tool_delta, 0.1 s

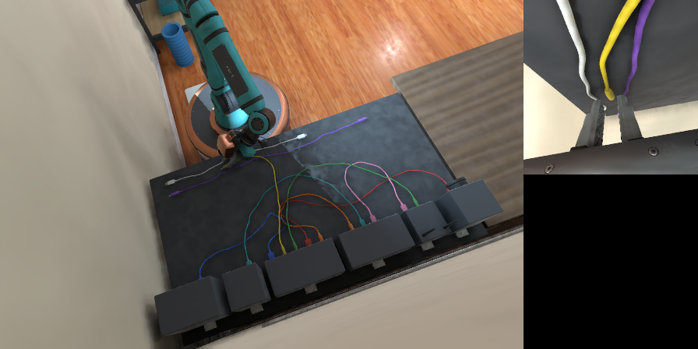R -251 1108 520, -66 64 -38, 50 0 -87, 19. Camera 1133, -10 92 38, 99 11 0

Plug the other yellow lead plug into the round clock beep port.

R507500506501500501500
